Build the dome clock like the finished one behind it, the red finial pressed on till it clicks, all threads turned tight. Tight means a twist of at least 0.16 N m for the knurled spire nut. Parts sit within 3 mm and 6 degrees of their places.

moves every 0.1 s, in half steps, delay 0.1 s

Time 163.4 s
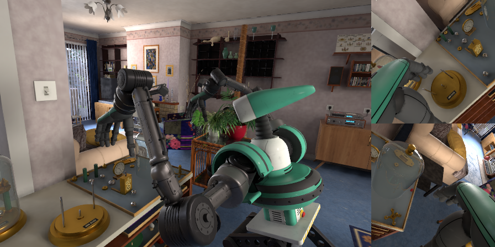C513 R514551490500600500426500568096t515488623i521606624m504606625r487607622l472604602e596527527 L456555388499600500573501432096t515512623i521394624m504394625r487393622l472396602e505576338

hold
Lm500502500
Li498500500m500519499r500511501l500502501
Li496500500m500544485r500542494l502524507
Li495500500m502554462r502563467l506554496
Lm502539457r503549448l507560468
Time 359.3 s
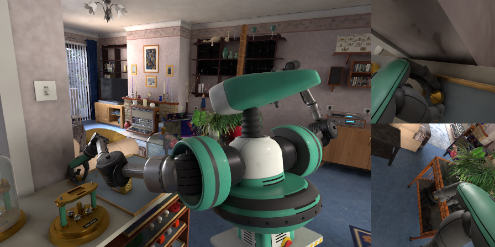C513 R609534520500600500451499587096t515488623i521606624m504606625r487607622l472604602e659558475 L375628474500600501597500525023t515472624i524434625m507435626r490460566l478461560e444582406

Lt500496500m500505500
Lt500495500i500505500m500506500
Lt500499500i500505500m500501500
Lt500496499i500501500m500502499
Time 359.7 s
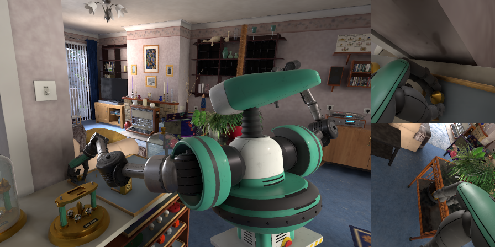C513 R609534519500600501451499587096t515488623i521606624m504606625r487607622l472604602e659558475 L375628474500600501597500525017t515471625i524439626m507440626r490460566l478461560e444582406

R500500500 L500502500t501490497i499502499m499504498r500500499l500500499
L500494500t501484496i499504498m499506497r500500497l501500497
L498486499t502483495i499506498m499507497
L498474499i499508498m500508497r500500497l501499497
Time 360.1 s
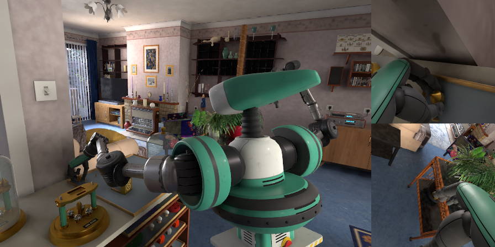C513 R609534520500600500451499587096t515488623i521606624m504606625r487607622l472604602e659558474 L375628474500600501597500525015t515469624i524438626m506440625r490460564l479461558e444582406

L501470498t501486496i499509497r500500497
L503478499r500500497l500500498
Lr500500497l500500498
hold
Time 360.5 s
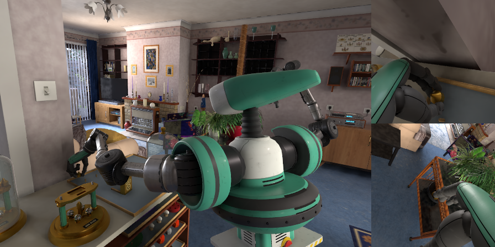C513 R609534519500600501451499587096t515488623i521606624m504606625r487607622l472604602e659558474 L375623474499600501597500525014t515469625i524439625m506441626r490460560l479460555e443580406

Li498507498r500499497l500499498
R501498498 L500498500
R501486496e501490498 L500484500502500501500e502486501
R502470494502500501500e503472493 L500464500r499499499l500499498e508464501
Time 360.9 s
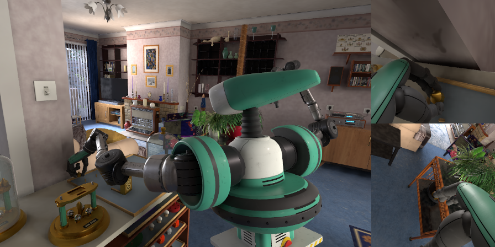C513 R609534519500600500451500587096t515488623i521606624m504606625r487607622l472604602e659558475 L375623474500600501597500525014t515469625i524439626m506441626r490459557l479459552e443580406

R502454494e504456489 L501448498e515446506
R504446495e500448494 L503444497e518442509
R501450498e500452496 L501452498i499508497r500498499e520446510
R499464502e503460493 L500464500e521452512
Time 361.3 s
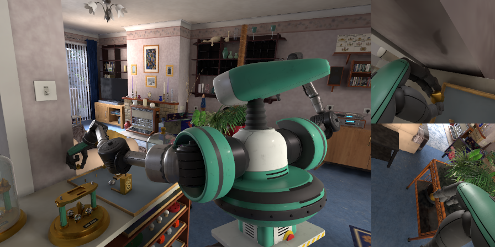C513 R610523518499600501451498587096t515488623i521606624m504606625r487607622l472604602e659549474 L375611474499600502597500525014t515469625i524439626m506441626r490459556l478458551e445570407

R499468504e504462491 L499468502e524452516
R499466504e503460493 L500468500e525450518
R499472502e509460488 L500474500e533446526
R499488502498500499500e512472485 L501490498e535456531
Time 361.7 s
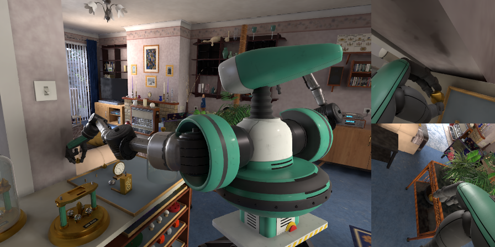C513 R609516519500600501451499587096t515488623i521606624m504606625r487607622l472604602e659540472 L375604474500600502597500525014t515469625i524439625m506441626r490457556l478458551e450559410

R499500502 L502502501e518480520
Le502502505
L497502501
L497494501500500500500
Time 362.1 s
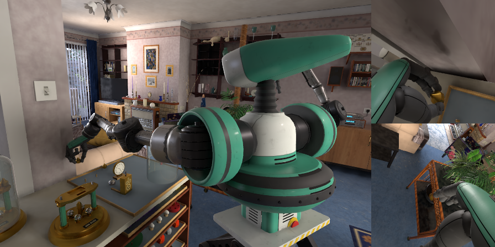C513 R609516520500600500451500587096t515488623i521606624m504606625r487607622l472604602e660537471 L375605474499600502597500525014t515469625i524439625m506441626r490457556l478458551e455554414

hold
B502495504
B507484513
B513471524
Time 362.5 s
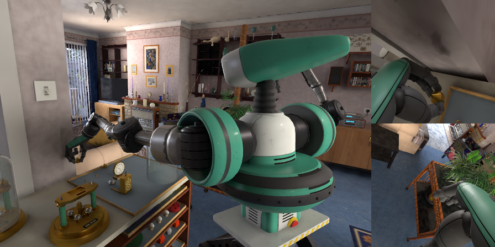C513 R609515520500600501450499587096t515488623i521606624m504606625r487607622l472604602e660537472 L374604473500600502597500526014t515469625i524439625m506441626r490457556l478458551e455554414

B519460534
B523452541
B525448544
B525448544
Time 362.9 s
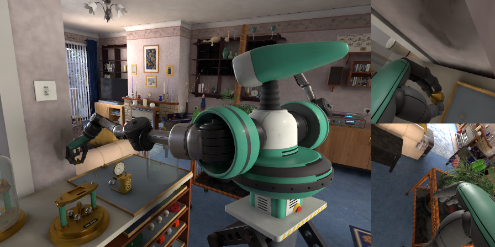C513 R606516542500600500441500581096t515488623i521606624m504606625r487607622l472604602e662537495 L378604470499600502593500536014t515469625i524439625m506441626r490457556l478458551e463554418

B523452541
B520459535
B514470526
B508483515
